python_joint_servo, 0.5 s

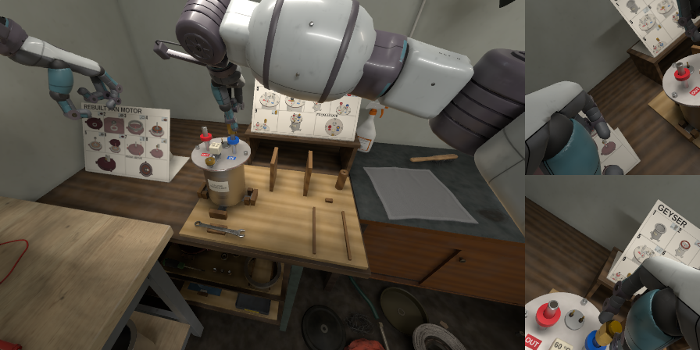R joints 126 9 -81 94 60 -96 83, 729 202 331, 1 1 -100, 100 -2 0, 0, tips 8 46 153, 37 73 155, 9 55 87. L joints 150 88 -98 110 91 -74 12, 629 511 372, 0 1 -100, -98 20 0, 24, tips 24 -27 133, 25 -89 135, 9 -55 93. Torso joints 411. Base. Head 11 40. Camera 228 16 573, 76 14 -64, 19 -98 0
right.servo_j([2.197, 0.155, -1.407, 1.648, 1.046, -1.677, 1.444])
right.gripper.move(0.000)
right.move_thumb(0.008, 0.046, 0.153)
right.move_index(0.037, 0.073, 0.155)
right.move_middle(0.009, 0.055, 0.087)
left.servo_j([2.615, 1.529, -1.718, 1.919, 1.588, -1.293, 0.209])
left.gripper.move(0.024)
left.move_thumb(0.024, -0.027, 0.133)
left.move_index(0.025, -0.089, 0.135)
left.move_middle(0.009, -0.055, 0.093)
torso.move(0.411)
base.move(0.000, 0.000, 0.000)
head.move(0.189, 0.694)

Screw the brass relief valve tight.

right.move_thumb(0.025, 0.050, 0.151)
right.move_index(0.025, 0.070, 0.152)
left.move_thumb(0.025, -0.027, 0.133)
